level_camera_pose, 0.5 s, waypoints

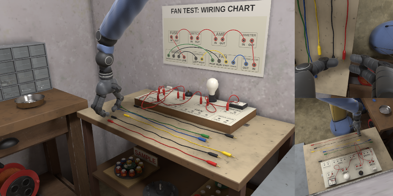R -196 443 1122, -3 99 13, -69 8 -72, 28, tips 0 -26 159, 15 25 160, -15 25 160. Base. Camera 496, -1 32 95, 100 4 0
R451611530497599513431508428028t500500500i500500500m500500500 B500500500

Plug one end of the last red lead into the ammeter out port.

R451612530498599514431509428028
